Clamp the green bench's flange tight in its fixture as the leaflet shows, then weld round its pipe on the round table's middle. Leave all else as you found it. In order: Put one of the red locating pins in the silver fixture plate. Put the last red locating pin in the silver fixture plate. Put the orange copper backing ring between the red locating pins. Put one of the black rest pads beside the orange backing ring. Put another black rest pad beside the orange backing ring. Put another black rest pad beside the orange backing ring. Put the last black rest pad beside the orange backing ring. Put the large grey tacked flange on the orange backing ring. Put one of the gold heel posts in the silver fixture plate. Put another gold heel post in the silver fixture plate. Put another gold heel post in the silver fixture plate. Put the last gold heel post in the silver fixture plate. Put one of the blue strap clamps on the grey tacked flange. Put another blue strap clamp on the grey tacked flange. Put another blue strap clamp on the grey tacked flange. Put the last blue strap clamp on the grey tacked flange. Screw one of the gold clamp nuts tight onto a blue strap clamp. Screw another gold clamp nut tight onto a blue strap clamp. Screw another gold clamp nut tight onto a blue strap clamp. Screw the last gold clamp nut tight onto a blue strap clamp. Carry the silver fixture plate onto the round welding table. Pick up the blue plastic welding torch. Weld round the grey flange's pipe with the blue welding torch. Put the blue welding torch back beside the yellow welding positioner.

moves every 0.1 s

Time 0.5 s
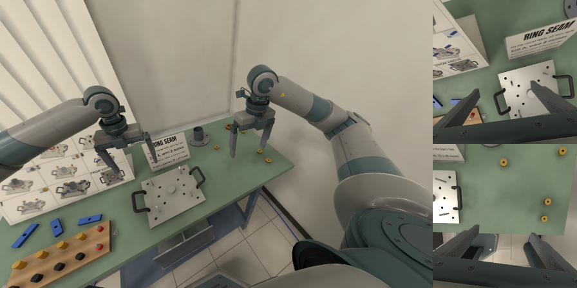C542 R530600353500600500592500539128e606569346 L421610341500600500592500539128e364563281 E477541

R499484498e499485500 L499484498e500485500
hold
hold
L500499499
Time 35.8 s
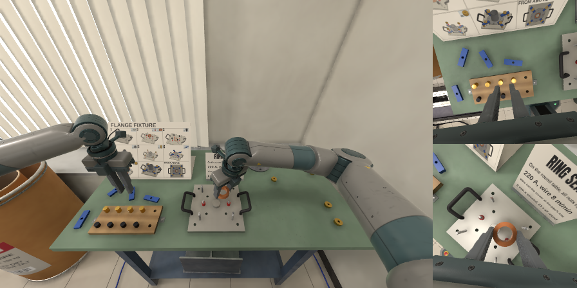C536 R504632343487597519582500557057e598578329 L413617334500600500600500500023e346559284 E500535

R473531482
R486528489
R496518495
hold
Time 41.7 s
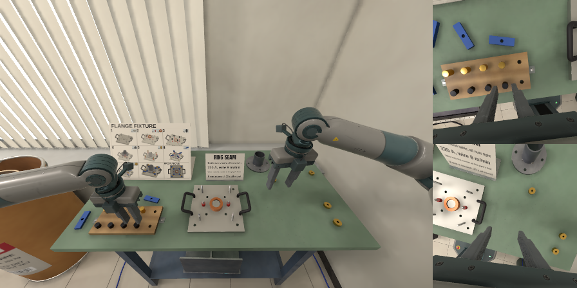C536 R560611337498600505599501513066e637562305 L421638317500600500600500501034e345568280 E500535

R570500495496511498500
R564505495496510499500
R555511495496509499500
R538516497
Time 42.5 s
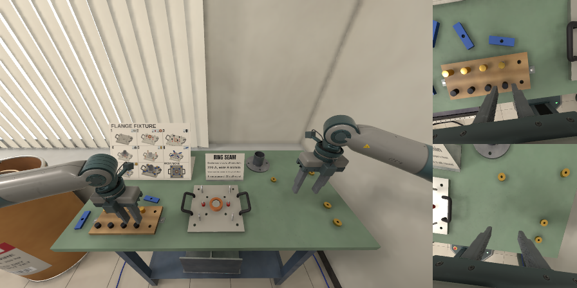C536 R584617336500600500600500500066e651564286 L421638317500600500600500501034e345568280 E500535

hold
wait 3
R499499499
R498499499
hold
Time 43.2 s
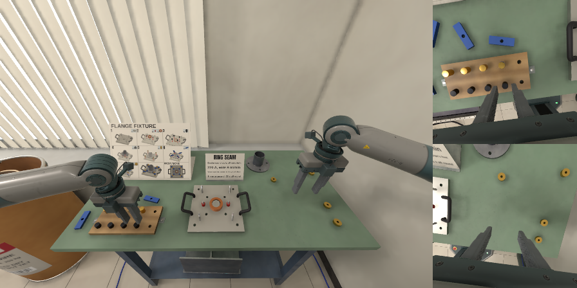C536 R583618336500600500600500500066e651564286 L421638317500600500600500501034e345568280 E500535

hold
hold
hold
L500505499500500500497
L501511499501500500494
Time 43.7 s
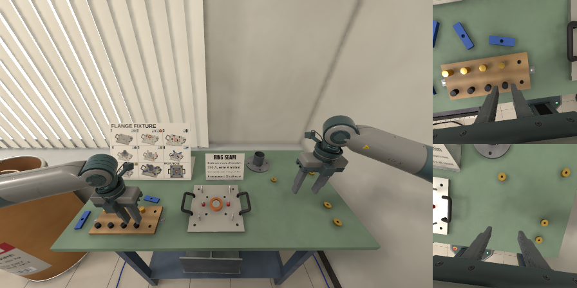C536 R583618336500600500600500500066e651564286 L421638317500600500600500501028e345568280 E500535

L501519499
L501523499
L500522499
L500517499
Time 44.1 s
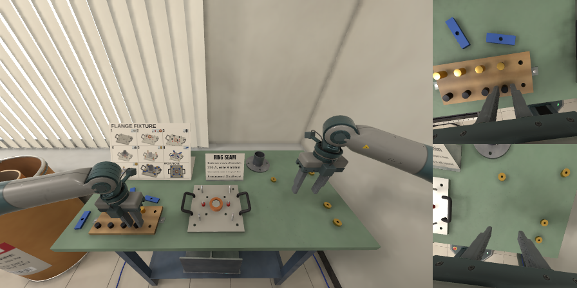C536 R583618336500600500600500500066e651564286 L421645317500600500600500501028e345571280 E500535

L500510499500500500500
hold
hold
L500500499500500500495
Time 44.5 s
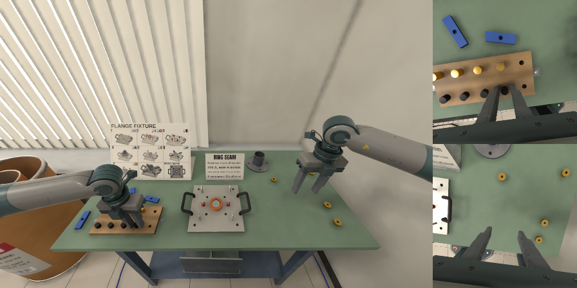C536 R583618336500600500600500500066e651564286 L421647317500600500600500501028e345573280 E500535

hold
L500499499500500500477
hold
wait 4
L500497499
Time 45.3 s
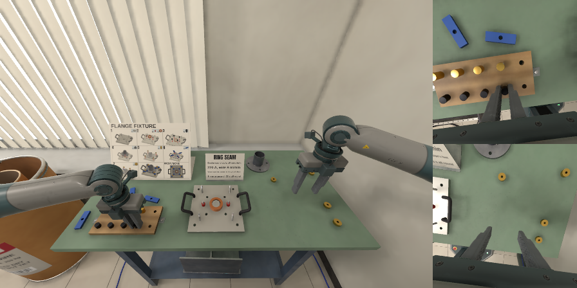C536 R583618336500600500600500500066e651564286 L421647317500600500600500501016e345573280 E500535

L500492499
L500484499
L500473499
L501462499
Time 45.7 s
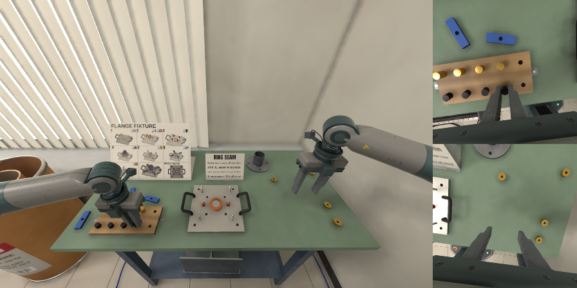C536 R583618336500600500600500500066e651564286 L421643317500600500600500501016e345571280 E500535

L508450501
L517444502
L533448505e522481540
L547458508e534483554
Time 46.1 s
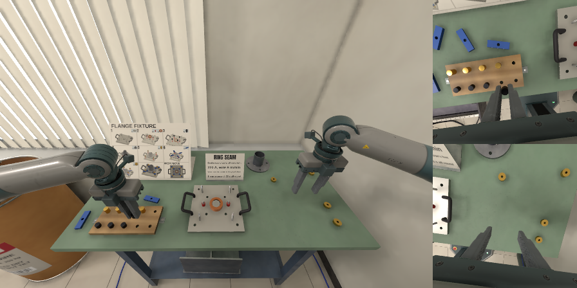C536 R583618336500600500600500500066e651564286 L426627318500600501600500501016e347565285 E500535

L559473510
L566486511
L570494512
L571498512
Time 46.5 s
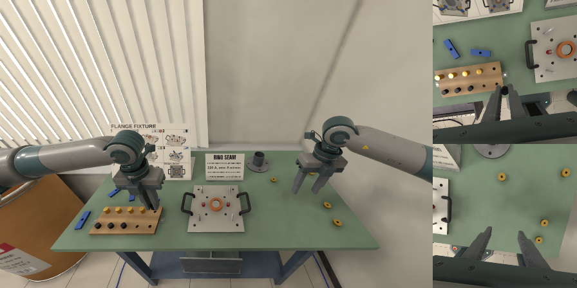C536 R583618336500600500600500500066e651564286 L445621322499600500600501501016e363563306 E500535

L571499512
L571500512
L570502512
L568507511
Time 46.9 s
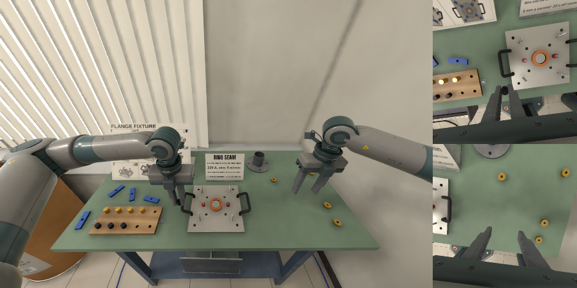C536 R583618336500600500600500500066e651564286 L467621326499600499600501501016e384565322 E500535

L562520510
L553534509e550521520
L537548506
L522554503
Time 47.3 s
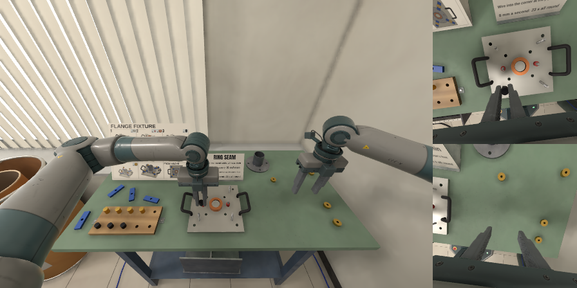C536 R583618336500600500600500500066e650564286 L485630329499600499600501501016e401570330 E500535

L509548501
L502537499
L499521499
L499510499
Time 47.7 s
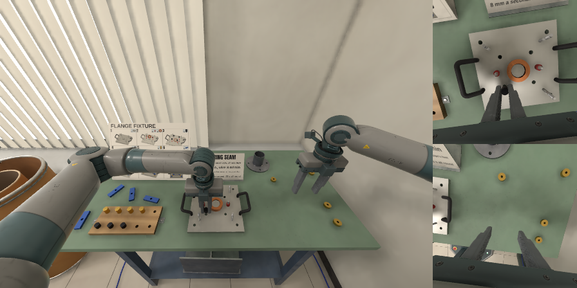C536 R583617336500600500600500500066e651564286 L488643330500600500600500501016e404578330 E500535

hold
hold
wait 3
L498499499
hold
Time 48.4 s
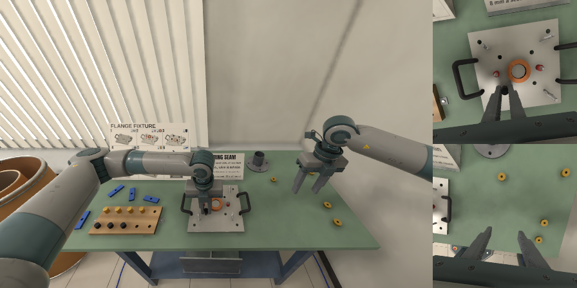C536 R583618336500600500600500500066e651564286 L488644330500600500600500501016e403579329 E500535

hold
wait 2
L499500499
L499502498
L499505498
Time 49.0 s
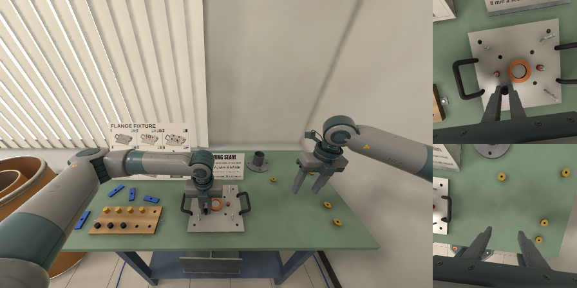C536 R583618336500600500600500500066e651564286 L488644330500600500600500501016e403579329 E500535

L499506498
L499506499
L499506499
L499506499
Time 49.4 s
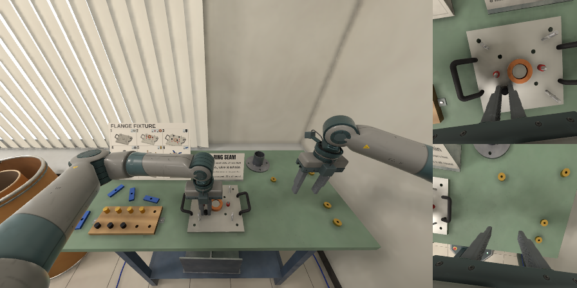C536 R583618336500600500600500500066e651564286 L488646330500600500600500501016e403580329 E500535

L499507499
L499505499
L499503499
hold
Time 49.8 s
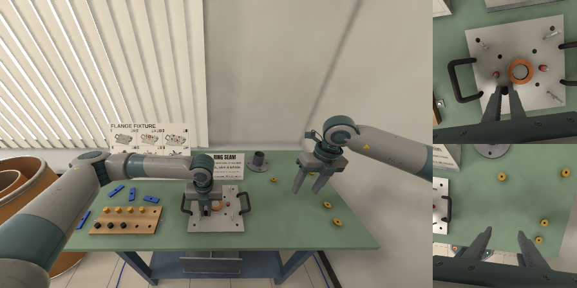C536 R583618336500600500600500500066e651564286 L488648330500600500600500501016e403581329 E500535

hold
L499499499
hold
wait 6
L499499499500500500515
